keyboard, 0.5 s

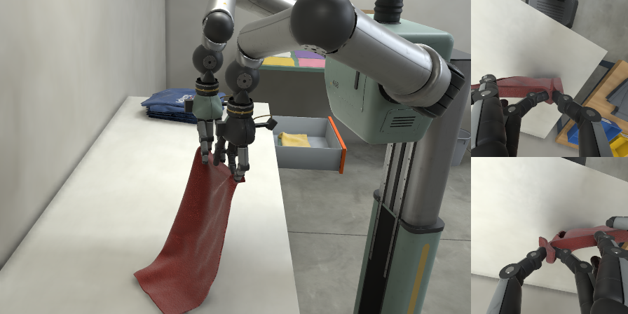R -56 507 1188, 0 100 0, 33 0 -94, 2, tips 0 -12 146, 23 78 145, 0 8 147, -23 78 145. L 24 505 1027, -1 100 0, 35 1 -94, 1, tips 0 12 144, 23 -88 140, 0 -7 143, -23 -78 145. Base. Camera 1625, 2 41 91, 100 -5 0

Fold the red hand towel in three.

R> d50 r68 w10 e6 x2 L> d33 r68 w2 e6 x1
